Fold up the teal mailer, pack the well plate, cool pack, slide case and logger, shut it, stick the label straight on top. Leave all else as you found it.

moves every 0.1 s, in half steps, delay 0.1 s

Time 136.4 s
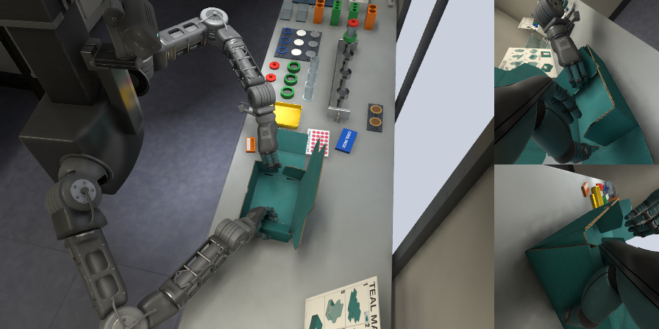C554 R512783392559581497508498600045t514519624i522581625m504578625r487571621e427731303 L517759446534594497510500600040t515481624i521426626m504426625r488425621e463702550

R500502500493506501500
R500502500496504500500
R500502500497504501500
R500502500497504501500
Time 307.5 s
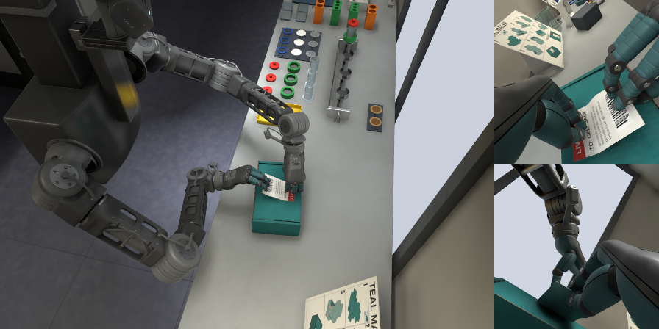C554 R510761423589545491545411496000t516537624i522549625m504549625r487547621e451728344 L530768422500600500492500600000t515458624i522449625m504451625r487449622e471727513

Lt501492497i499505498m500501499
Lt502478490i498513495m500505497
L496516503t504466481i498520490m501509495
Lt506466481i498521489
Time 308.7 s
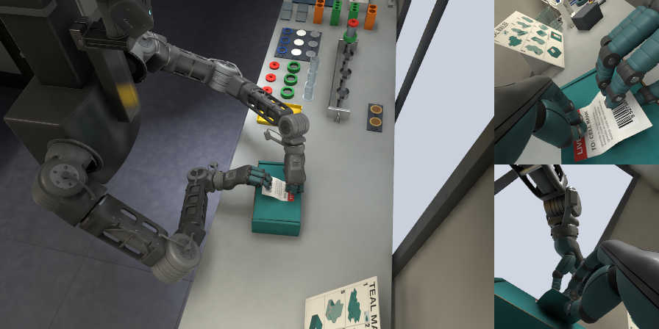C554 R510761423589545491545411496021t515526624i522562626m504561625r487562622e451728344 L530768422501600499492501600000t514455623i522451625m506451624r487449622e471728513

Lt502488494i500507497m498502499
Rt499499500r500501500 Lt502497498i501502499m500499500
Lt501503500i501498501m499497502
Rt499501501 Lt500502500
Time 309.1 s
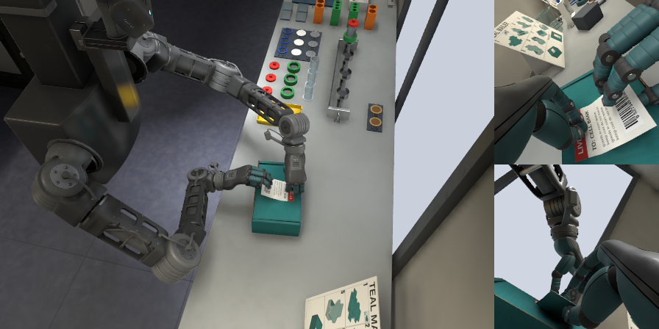C554 R510761423589545491545411496028t515521624i521564625m504564625r488565621e451728344 L530768422501600499492501600000t514457622i523451625m503451624r487449622e471728513

Rt499502501
Rt499503501 Lm500498501
Rt499503500 Lt500499499
Rt499503500
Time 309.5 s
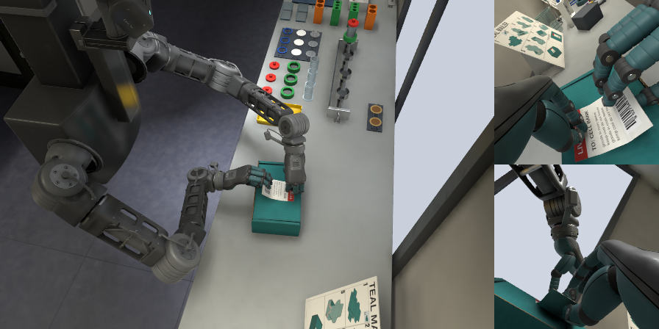C554 R510761423589545491545411496025t515524625i521564625m504564625r487565621e451728344 L530768422501600499492501600000t513459622i522452625m503451624r487449622e471728513

Rt499503500
Lm500499501
hold
hold
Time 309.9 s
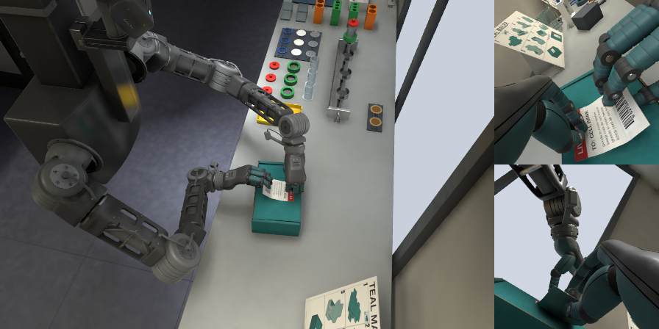C554 R510761423589545491545411496023t515527625i521564625m504564625r487565621e451728344 L530768422501600499492501600000t513459622i522452625m504451624r487449622e471728513

hold
Lm500499501
R494502499t499499499
R488500501
R483500502 Lm500500501
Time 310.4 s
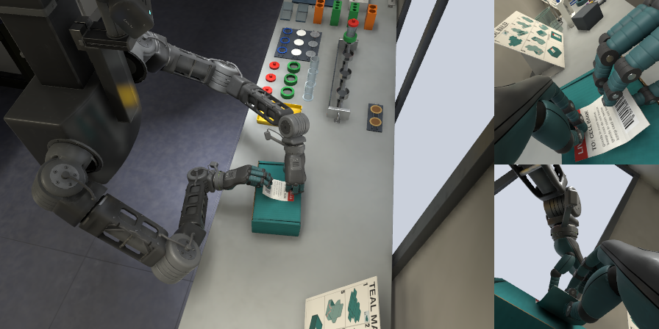C554 R510761423589545491545411496023t515526624i521564625m504564625r487565621e451728344 L530768422501600499492501600000t513459622i522452625m504451624r487449622e471728513

R479498502e489510495 Lt501498500
R477498501t500502500e484516492 Li500498501
R481498502t501503500e484516492
R479500502e481518493 L495516504
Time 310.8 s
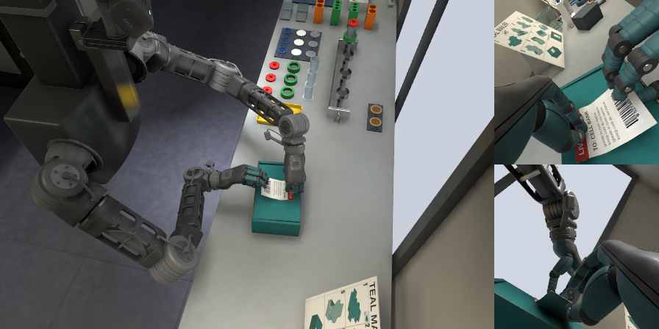C554 R506761423589546491545411496023t514527624i521564625m504564625r487565621e449731343 L530768422501600499492501600000t513460623i522452625m504452624r487449622e471728513

R469498504e473524491 Lt501492498i500501499m500501500
R455496504e463532490 Lt503478491i499510495m501505498
R445494503e452538489 Lt506466482i498517490m501508495
R452496502e456532489 Lt506467482
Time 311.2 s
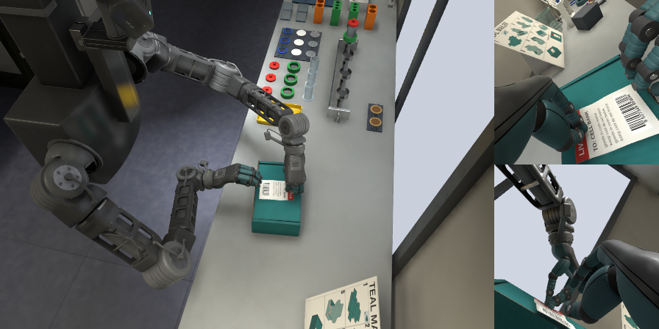C554 R500760424589545491545411496021t515529624i521564625m504564625r487565621e444736342 L530768422501600499492501600000t513458622i523453624m504452624r487449622e471728513

Re478518495 Lm501508496
Lt507472484i499516491
hold
R498500499 Li499517491
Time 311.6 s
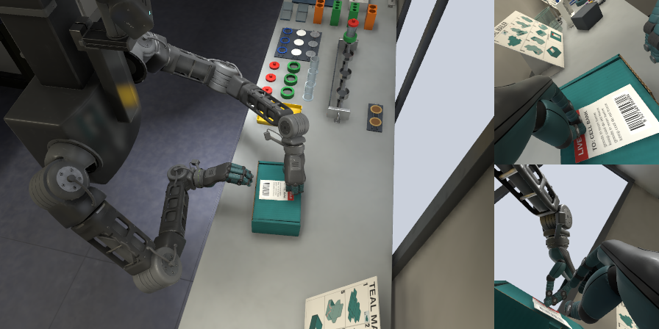C554 R495759424589545491545411496021t515529624i521564625m504564625r487565621e438740341 L530768422501600499492501600000t512452621i520454623m503451624r487449622e471728513

hold
R497500501
R496500500 Lt506476487i499514493m501508497
Lt504484491i499509496m500506498
Lt503492496i501504499m500503500
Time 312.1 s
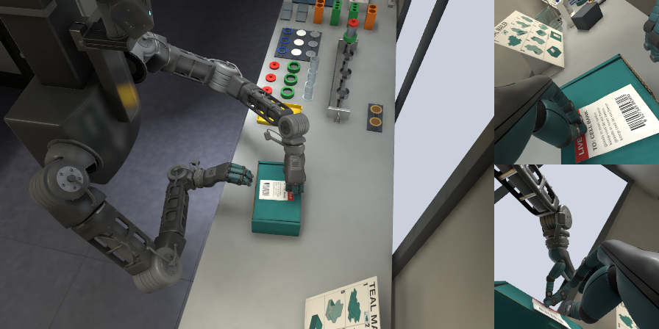C554 R494759424589545491545411496021t515529624i521564625m504564625r487565621e438740340 L530768422501600499492501600000t512452621i520454624m503451624r487449622e471728513

Lt502500499i502499501m500500501
Lt500505501i500495502m500498502
L497510505
L497486505t500503500i501496501m499497502
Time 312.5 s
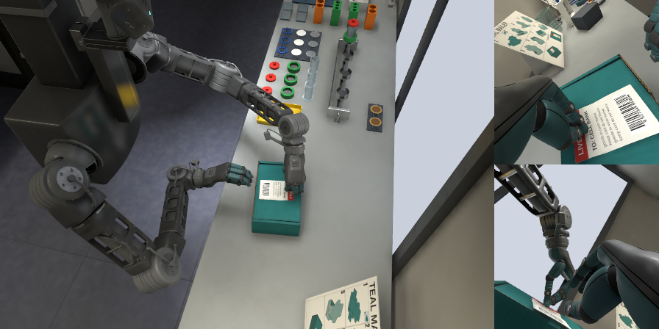C554 R494759424589545491545411496021t515529624i521564625m504564625r487565621e438740340 L530768422501600499492501600000t513455621i523454624m503451624r487449622e471728513

L490464506i501496501
L455468508
L423498510
L436534505m500501500
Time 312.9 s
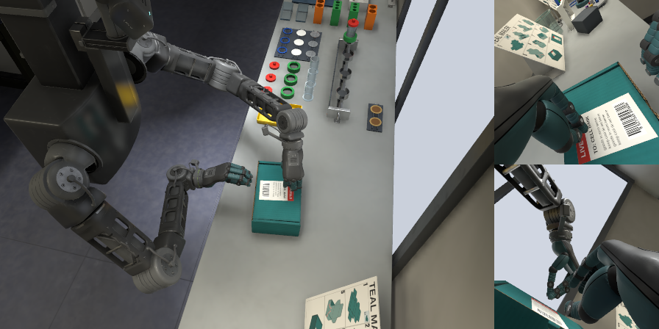C554 R494759424589545491545411496021t515529624i521564625m504564625r487565621e438740340 L526763423500600500492500600000t511457621i522454624m502448626r487449622e470727516

L473548500
L499534497
Lt501501500
Li502495502
